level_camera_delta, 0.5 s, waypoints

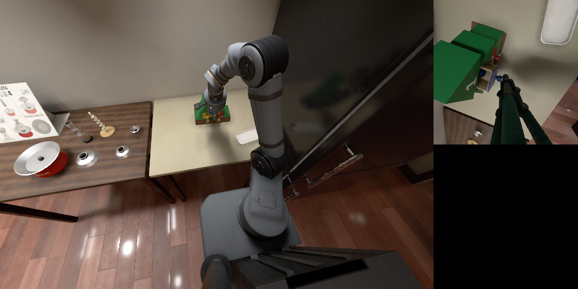R -13 613 585, -4 96 28, 92 14 -36, 5. Camera 1542, 0 84 55, 100 0 0

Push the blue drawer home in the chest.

R496500528500500500501
